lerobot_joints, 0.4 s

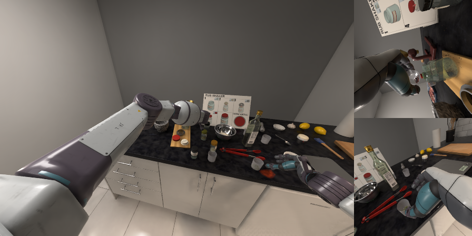R joints 43 63 -46 113 21 -47 116, 726 -304 1021, 48 56 -68, 76 -65 1, 73, tips 21 11 153, 30 105 155, 6 104 155. L joints 99 16 -121 53 26 -70 39, 994 299 1056, 16 91 -37, -99 15 -7, 46, tips 22 -24 154, 30 -90 155, 6 -91 155. Torso joints 552. Base. Camera 135 33 1555, 80 31 -51, 37 -93 0
{"right_j1.pos": 42.9, "right_j2.pos": 63.3, "right_j3.pos": -46.1, "right_j4.pos": 113.4, "right_j5.pos": 21.4, "right_j6.pos": -46.9, "right_j7.pos": 115.6, "right_grip.pos": 61, "right_thumb_x.pos": 20.9, "right_thumb_y.pos": 11.3, "right_thumb_z.pos": 153.2, "right_index_x.pos": 29.9, "right_index_y.pos": 104.6, "right_index_z.pos": 154.8, "right_middle_x.pos": 5.8, "right_middle_y.pos": 104.5, "right_middle_z.pos": 154.6, "left_j1.pos": 99.0, "left_j2.pos": 15.8, "left_j3.pos": -120.6, "left_j4.pos": 52.5, "left_j5.pos": 26.2, "left_j6.pos": -69.9, "left_j7.pos": 38.7, "left_grip.pos": 39, "left_thumb_x.pos": 22.0, "left_thumb_y.pos": -23.9, "left_thumb_z.pos": 153.7, "left_index_x.pos": 29.6, "left_index_y.pos": -89.8, "left_index_z.pos": 154.7, "left_middle_x.pos": 6.3, "left_middle_y.pos": -91.3, "left_middle_z.pos": 154.7, "t1.pos": 551.5, "forward.pos": 0.0, "left.pos": 0.0, "turn_left.pos": 0.0}

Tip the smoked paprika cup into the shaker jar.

{"right_j1.pos": 43.1, "right_j2.pos": 63.4, "right_j3.pos": -46.0, "right_j4.pos": 113.5, "right_j5.pos": 21.5, "right_j6.pos": -47.0, "right_j7.pos": 115.6, "right_grip.pos": 61, "right_thumb_x.pos": 21.0, "right_thumb_y.pos": 11.1, "right_thumb_z.pos": 153.2, "right_index_x.pos": 29.9, "right_index_y.pos": 104.8, "right_index_z.pos": 154.8, "right_middle_x.pos": 5.8, "right_middle_y.pos": 105.3, "right_middle_z.pos": 154.6, "left_j1.pos": 98.2, "left_j2.pos": 14.4, "left_j3.pos": -123.3, "left_j4.pos": 52.8, "left_j5.pos": 21.1, "left_j6.pos": -70.0, "left_j7.pos": 26.6, "left_grip.pos": 37, "left_thumb_x.pos": 22.3, "left_thumb_y.pos": -26.0, "left_thumb_z.pos": 153.4, "left_index_x.pos": 29.6, "left_index_y.pos": -88.2, "left_index_z.pos": 154.3, "left_middle_x.pos": 6.3, "left_middle_y.pos": -91.0, "left_middle_z.pos": 154.6, "t1.pos": 550.5, "forward.pos": 0.0, "left.pos": 0.0, "turn_left.pos": 0.0}
